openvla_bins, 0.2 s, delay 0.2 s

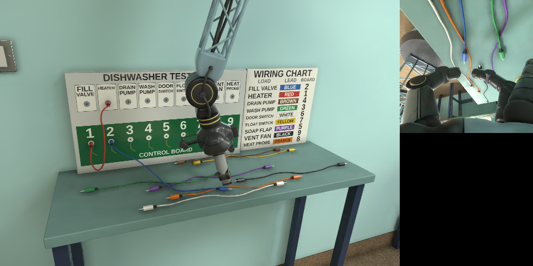R 79 127 827, 28 86 42, 1 -44 90, 22, tips 0 -24 158, 30 125 157, 0 21 160, -30 125 157. Camera 450, 3 -94 -34

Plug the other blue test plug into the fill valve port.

124 139 132 125 135 114 36 128 128 128 128 128 128 128 128 128 128 128 128
